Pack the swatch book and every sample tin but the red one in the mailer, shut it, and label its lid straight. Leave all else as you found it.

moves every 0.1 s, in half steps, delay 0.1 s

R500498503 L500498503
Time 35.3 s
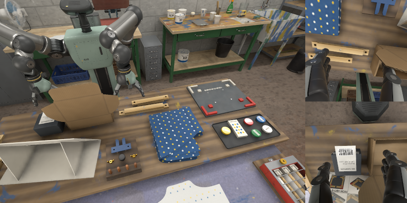C545 R361641395500600500596500530126t500425645i523574647m500574647r477574647e301558440 L469634399500600501404500471126t500576645i523426647m500426647r477426647e475558475

R500496503 L500496503
R500490503e505492497 L500490503e497494495
R500480503e504482496 L500480503e498484496
R500470503e504472496 L502472504e498474496
R500464503e505466497 L500464506e498468496
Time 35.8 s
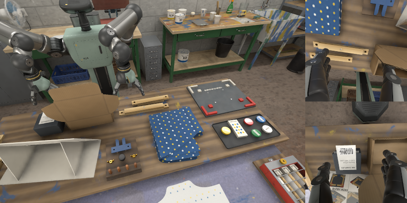C545 R361638395500600500596500530126t500425645i523574647m500574647r477574647e301556440 L469631399500600501404500471126t500576645i523426647m500426647r477426647e475556475

R501456501e505460497 L500456503e494464495
R500448503e507456498 L500448503e491458495
R500448503e506456500 L500448503e491458495
R500450503e507456498 L500450503e493460496
R500456503e505460497 L500458503e494462495
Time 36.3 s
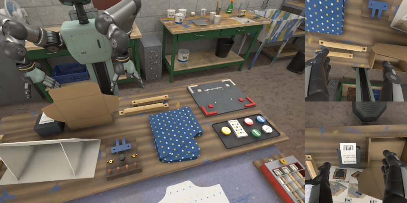C545 R361626395500600500595500530126t500425645i523574647m500574647r477574647e301544441 L469620399500600501404500471126t500576645i523426647m500426647r477426647e474545475

R500458503e505460497 L500458503e497462495
R500458503e505460497 L500458503e497462495
R500458503e504460496 L500460503e497464495
R500458503e505460497 L500458503e497464495
R500460503e504462496 L502460504e497464495
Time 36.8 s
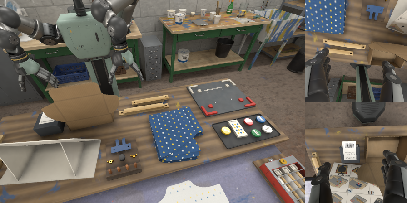C545 R361613395500600500596500530126t500425645i523574647m500574647r477574647e301533441 L469607399500600501404500471126t500576645i523426647m500426647r477426647e474533475

R502458504e505462497 L502458504e496462496
R500460503e505462497 L500460503e497464495
R500456503e505460497 L500458503e495462493
R500458503e504460496 L500460503e497464495
R500458503e505460497 L500458503e497462495
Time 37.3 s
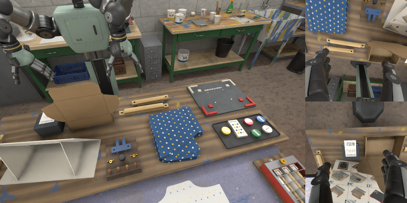C545 R361602395500600500595500530126t500425645i523574647m500574647r477574647e301522441 L469596399500600501404500471126t500576645i523426647m500426647r477426647e474522475

R500458503e505460497 L502458504e497462495
R500458503e505460497 L502458504e497462495
R502456504e505458497 L499456504e494462495
R502458504e505462497 L499458504e495464493
R501458501e507462495 L500460503e497464495
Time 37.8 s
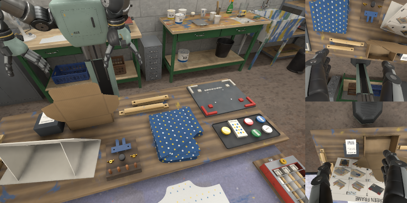C545 R361592395500600500596500530126t500425645i523574647m500574647r477574647e301510441 L469585399500600501404500471126t500576645i523426647m500426647r477426647e474510475

R500458503e505462497 L500460503e497464495
R500458503e505460497 L500460503e495464493
R500460503e504462496 L502460504e497464495
R500462503e505462494 L502462504e500464494
R500470503e504464493 L500470503e502466494
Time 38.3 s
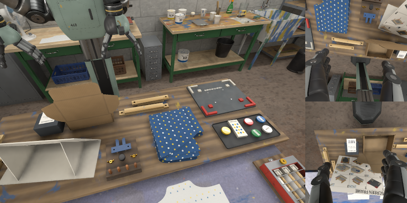C545 R361580395500600500596500530126t500425645i523574647m500574647r477574647e301499441 L469573399500600501404500471126t500576645i523426647m500426647r477426647e475499475

R500480503e504476493 L499480504e500478494
R500488503 L500488503
L500496503
hold
hold
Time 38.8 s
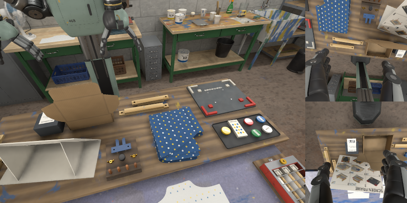C545 R361576395500600500596500530126t500425645i523574647m500574647r477574647e301493440 L469570398500600501404500471126t500576645i523426647m500426647r477426647e475494475

hold
R492512509499490499500t500503500i500497500m500497500r500497500 L511502512500488500500t500496500i500504500m500504500r500504500
R480530514499478499500t500507500i500493500m500493500r500493500 L521508519500472500500t500493500i500507500m500507500r500507500e518498510
R464550522497466497500t500510500i500490500m500490500r500490500 L534514528500454500500t500490500i500510500m500510500r500510500e534500519
R452566530496454496500t500511500i500490500m500490500r500490500 L548518537500438500500t500490500i500510500m500510500r500510500e546502527
R443582535494442495500t500509499i500490499m500490499r500490499 L557526545499424501500t500491500i500510500m500510500r500510500e558512531
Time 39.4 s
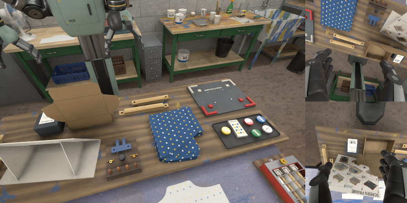C545 R357583397501600499590499544118t500431646i523567647m500567647r477567647e295496441 L473572402500600501412501452118t500569645i523433647m500433647r477433647e480493478

R438590536494436495500t500507500i500490500m500490500r500490500e417576506 L559528547499418501500t500492500i500510500m500510500r500510500
R436592536494436495500t500506500i500489500m500489500r500489500e412600505 L562528547500416500500t500494500i500504500m500504500r500504500
R434594535497436495500t500506500i500489500m500489500r500489500e416604516 L564528546500414500500t500494500i500504500m500504500r500504500e550516534
R433594537497434495500t500507500i500489500m500489500r500489500e424604529 L562528547500414500500t500501500e546516538
R436590536495436493500t500508499i500489500m500489500r500489500e433602537 L559526547500416500500t500489501i500509500m500509500r500509500e549524535
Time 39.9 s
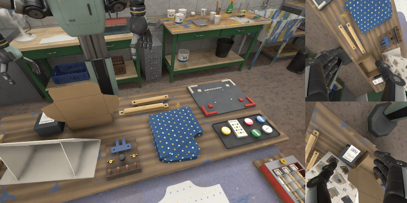C545 R339608406508600497550498587091t500442646i523551647m500551647r477551647e271519444 L490580414499600500471500404096t500558646i523444647m500444647r477444647e497497489

R436590536497436495500t500509499i500495500m500495500r500495500e440600543 L561526549500416500500t500501499i500501500m500501500r500501500e550530534
R437592535497436495500t500509500i500495500m500495500r500495500e452594548 L564528549500416500500t500498499e547532534
R441584533498440493500t500510500e463574548 L565530547501416501500t500501499i500497500m500497500r500497500e543532536
R449570527500448494500t500501500e475550540 L564530546501416501500e539532535
R464552519498462496500t500513499i500491499m500491499r500491499 L562528547500416500500e536534538
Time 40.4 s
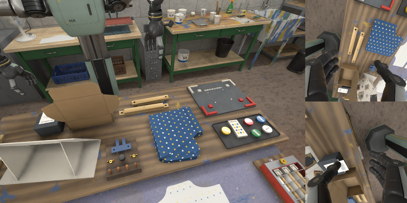C545 R322633414515599502492499600070t500453645i523540647m500540647r477540647e255545457 L506588427499600500549500413091t500556645i523447647m500447647r477447647e511505501

R475534516499474499500t500500499i500499500m500499500r500499500 L564530549500414500500e535534539
R488512508t500503500 L561528546500418500500
Rt500501500 L562528547500418500500
R501500501500500500500t500501500 L562528547500416500500
R501498501t500501500 L562528547500414500500e520528534
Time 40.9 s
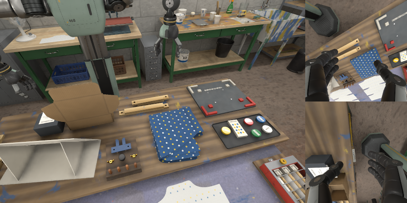C545 R315642417516599505472500596062t500458645i523538647m500538647r477538647e252550462 L523596439499600499597500475090t500555645i523447647m500447647r477447647e521515513

L561528546500416500500e515520532
L561526546500418500500e513520530
L555524543500424500500e511520526
L549522538501432501500e510518519
L534516528500450500500e506514511
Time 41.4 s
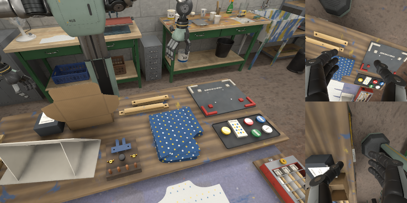C545 R316642417516599505472500596062t500459645i523539647m500539647r477539647e252550462 L540604452500600499586501551090t500555645i523447647m500447647r477447647e526522523

L521510519501468499500
L509504511500484500500
hold
hold
hold
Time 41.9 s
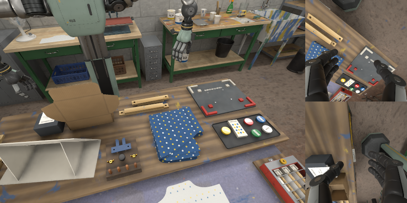C545 R316642417516599505472500596062t500459645i523539647m500539647r477539647e253550461 L545607456499600500568501573090t500555645i523447647m500447647r477447647e527525526

hold
hold
R500498503 L499496501
R499498504 L499496504
hold
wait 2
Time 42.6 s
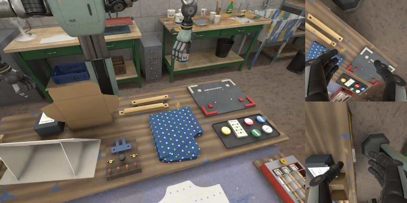C545 R316642417516599505472500596062t500459645i523539647m500539647r477539647e252550462 L545607456499600500569501573090t500555645i523447647m500447647r477447647e527525526

L499498501
R508498499 L503504503501506499500t500495500i500503500m500503500r500503500
R524498497 L512516505501518499500t500491500i500506500m500506500r500506500
R546500493 L524534506500538500500t500489500i500509500m500509500r500509500
R571500486 L539552508500556500500t500490500i500511500m500511500r500511500
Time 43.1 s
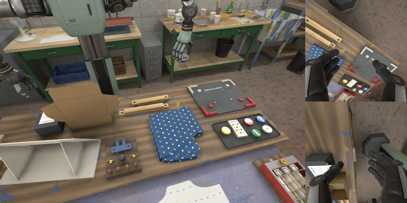C545 R319642417516599505472500596062t500459645i523539647m500539647r477539647e254549459 L547609457500600500576500565082t500550645i523451647m500451647r477451647e527525526

R584498484 L549564508499570499500i500504500m500504500r500504500e506528487
R587498483499498499500 L554574511499580499500t500495500i500505500m500505500r500505500e509544487
R573498487 L557578514499584499500t500503500i500502500m500502500r500502500e509550481
R550498491 L556576512500586497500t500489499i500511499m500511499r500511499e506550476
R527498497 L552570511500580497500t500498500i500502500m500502500r500502500e503544473
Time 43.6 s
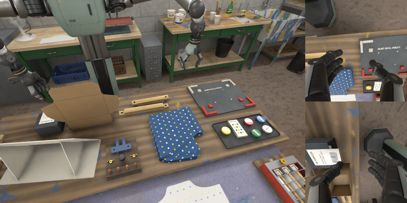C545 R341642412516599505471500596062t500459645i523539647m500539647r477539647e266543441 L562629459499600501600501499067t500543645i523459647m500459647r477459647e529534522

R508498499 L545564510499572499500t500489498i500505499m500505499r500505499e500538470
L536550508499560499500t500502500i500497500m500497500r500497500e500538476
L524534506499542499500
L513520506500524497500
L503506503500510497500
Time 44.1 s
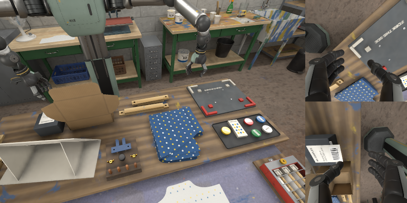C545 R343642412517598505471500596062t500459645i523539647m500539647r477539647e269542438 L572644461500600500585501447059t500539645i523462646m500462646r477462646e529545516

R497500503 L499498501
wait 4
R497498500
hold
hold
hold
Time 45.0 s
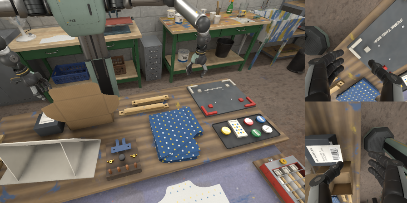C545 R343642412517598505471500596062t500459645i523539647m500539647r477539647e269542438 L573644461501600500584500445061t500540645i523461646m500461646r477461646e529545516

B500502498
B500508493
B500518485
B501527477
B501536470
B501543465
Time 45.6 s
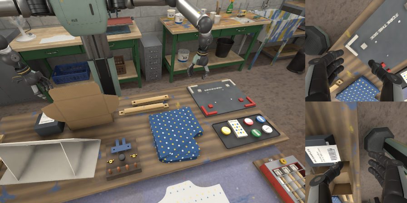C545 R344642416518598504475500597062t500459645i523539647m500539647r477539647e272542445 L575643455501600500581499441061t500540645i523461646m500461646r477461646e535545511

R503498503 B502550459
B502555453
B503558451
B503561448
B503562447
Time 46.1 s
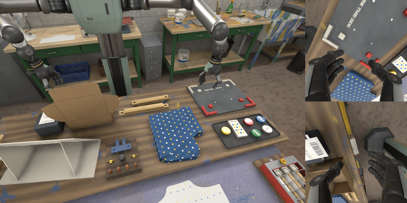C545 R352642428518598501489500599062t500459645i523539647m500539647r477539647e287542471 L587644434501600500572500431061t500540645i523461646m500461646r477461646e557545492

B503563446
B503561449
B503560450
B502554454
B502549459
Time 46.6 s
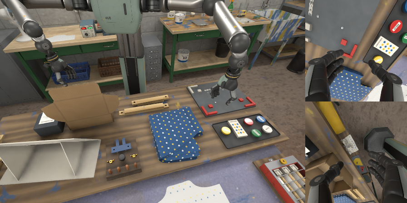C545 R367641444517598498511500599062t500459645i523539647m500539647r477539647e309542497 L597644398501600500555500416061t500540645i523461646m500461646r477461646e579545465

B501542465
B501534470
B501526477
B501518485
B500509493
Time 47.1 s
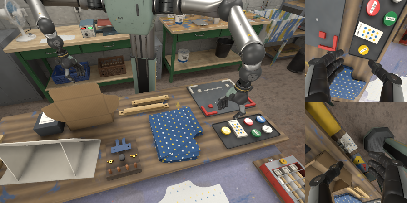C545 R377641451517598495524500597062t500459645i523539647m500539647r477539647e327542512 L599644376501600500544500410061t500540645i523461646m500461646r477461646e590545445

hold
hold
hold
hold
hold
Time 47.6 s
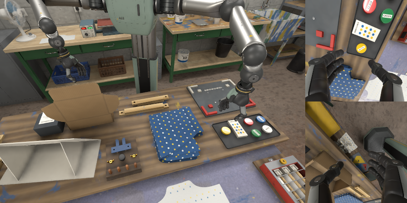C545 R378642452517598495525500597062t500459645i523539647m500539647r477539647e328542514 L599644374501600500543500410061t500540645i523461646m500461646r477461646e591545443

L504516496500504500500
L506532490500506500500e477526477
L509548484499508501500
L512558481499512501500
L509550484500510500500e457546467
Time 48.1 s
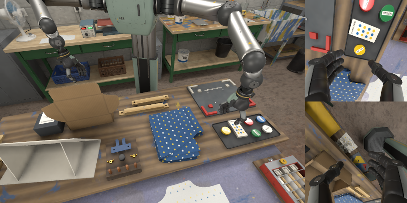C545 R378642452517598495525500597062t500459645i523539647m500539647r477539647e329542513 L601651372500600500539500408061t500540645i523461646m500461646r477461646e587550440

L506536490500506500500
L503518497499504501500
hold
L499496504499500499500
hold
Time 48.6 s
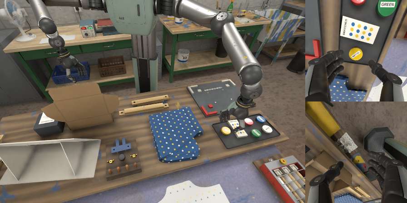C545 R378642452517598495525500597062t500459645i523539647m500539647r477539647e329542513 L603660369499600500533500406061t500540645i523461646m500461646r477461646e581557435

hold
hold
hold
hold
hold
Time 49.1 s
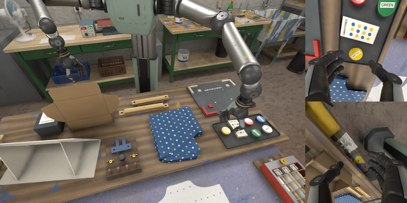C545 R378642452517598495525500597062t500459645i523539647m500539647r477539647e329542513 L603660369500600500533500406061t500540645i523461646m500461646r477461646e581557435

hold
L497508503
L497524503
L497536503
L496542502
L497540503
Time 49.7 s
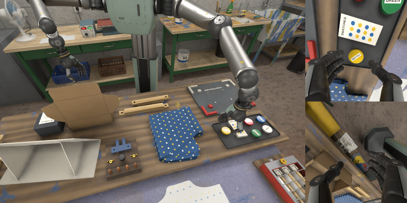C545 R378642452517598495525500597062t500459645i523539647m500539647r477539647e329542513 L602666369500600500533500406061t500540645i523461646m500461646r477461646e579560434

L499534504
L499528504
L499522504
L497510503
hold
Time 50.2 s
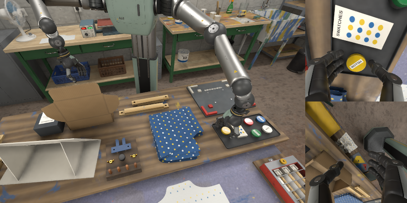C545 R378642452517598495525500597062t500459645i523539647m500539647r477539647e329542513 L602674369500600500533500406061t500540645i523461646m500461646r477461646e575567432

hold
Lt500498500i500502500m500502500r500502500
Lt500495500i500505500m500505500r500505500
Lt500491500i500509500m500509500r500509500
Lt500489500i500511500m500511500r500511500
Lt500488500i500512500m500512500r500512500
Lt500488500i500512500m500512500r500511500
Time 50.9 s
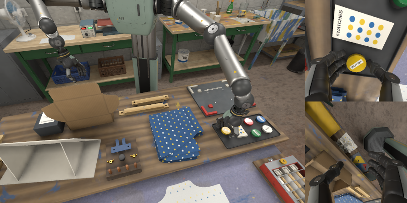C545 R378642452517598495525500597062t500459645i523539647m500539647r477539647e329542513 L602674369500600500533500406051t500535645i523466646m500467646r477467647e574568432

Lt500498499i500499500m500501500r500499500
Lt500494497i500498499m500504498r500498499
Lt500489496i500499499m500507498r500500499
Lt500488496m500508498
Lt500488497i500504499m500511498r500505499
